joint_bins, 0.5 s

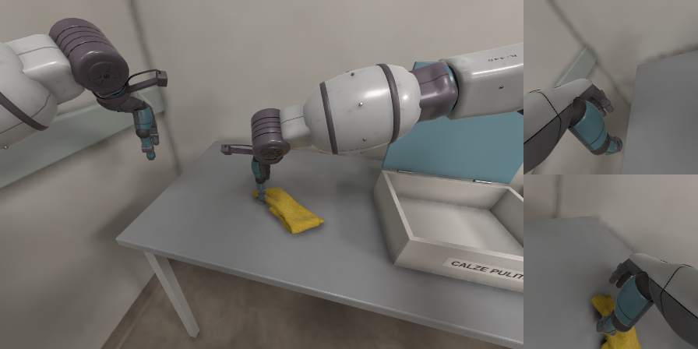R joints -33 142 62 113 61 -69 95, 775 -108 849, 0 0 -100, 98 -21 0, 85, tips 21 5 153, 30 110 155, 6 110 155. L joints 128 48 -77 106 60 -89 65, 815 196 993, 0 1 -100, -98 -18 -1, 60, tips 21 -17 154, 30 -98 155, 6 -98 154. Torso joints 283. Base. Head -10 35. Camera 264 -15 1249, 81 -14 -57, -18 -98 0

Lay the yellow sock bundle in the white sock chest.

137 105 129 141 135 157 71 184 128 128 128 128 128 128 128 128 128 128 128 128 128 128 128 128 129 128 128 128 128 128 128 128 128 128 127 128 128 128 128 128
